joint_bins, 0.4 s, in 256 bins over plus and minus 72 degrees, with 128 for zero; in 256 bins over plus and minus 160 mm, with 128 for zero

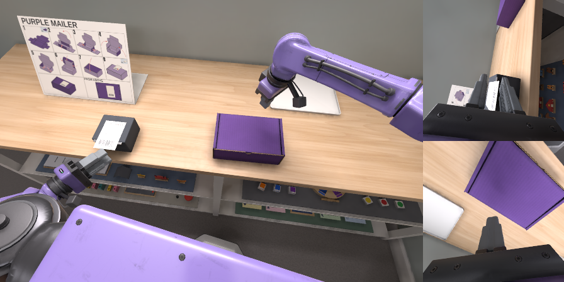R joints 98 18 78 78 -60 -87 29, 585 -24 1039, 16 9 -98, -82 57 -8, 0. L joints 72 120 44 116 57 -63 -56, 298 428 955, 90 -43 -11, -13 -2 -99, 27. Torso joints 835. Base. Head 16 59. Camera 115 19 1535, 49 14 -86, 28 -96 0

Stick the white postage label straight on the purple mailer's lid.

128 128 128 128 128 128 128 0 128 128 127 127 130 127 127 72 128 128 128 128 128 128
